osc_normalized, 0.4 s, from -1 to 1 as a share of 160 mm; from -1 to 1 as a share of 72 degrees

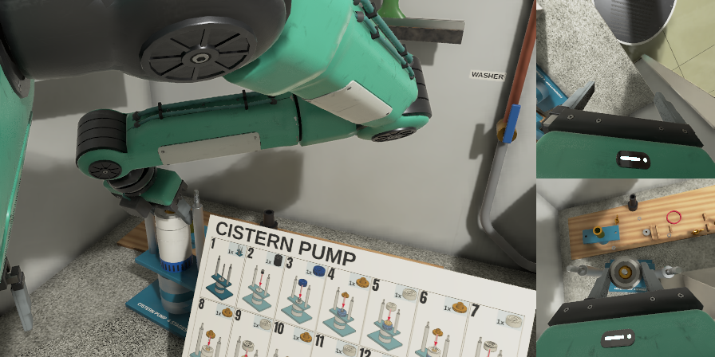R 464 -283 998, 41 -41 -82, -70 -71 1, 56. L 347 3 942, 0 0 -100, 0 100 0, 110. Base. Camera -203 -198 1402, 83 -32 -46, -36 -93 0

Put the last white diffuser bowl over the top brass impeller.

[-0.002, 0.002, -0.016, 0.000, 0.000, 0.000, 0.16, 0.000, 0.000, 0.000, 0.000, 0.000, 0.000, -1.00, 0.000, 0.000, 0.000]
